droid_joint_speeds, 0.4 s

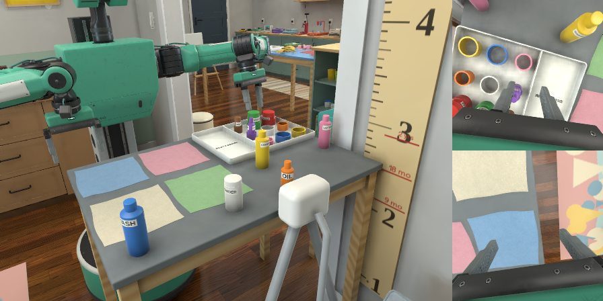R joints 91 54 -80 126 -83 98 -107, 450 -219 131, 0 0 -100, 0 -100 0, 110. L joints 100 77 -88 126 88 -90 53, 480 375 154, 23 1 -97, 8 -100 0, 45. Torso joints 519. Base. Camera 1374 -317 489, -77 49 -41, 55 83 -5

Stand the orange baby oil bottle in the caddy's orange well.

[0.00, 0.00, 0.00, 0.01, 0.00, 0.00, 0.00, 0.00, -0.10, -0.60, 0.02, -0.65, 0.05, -0.04, -0.09, 0.56, 0.000, 0.000, 0.000, 0.000]
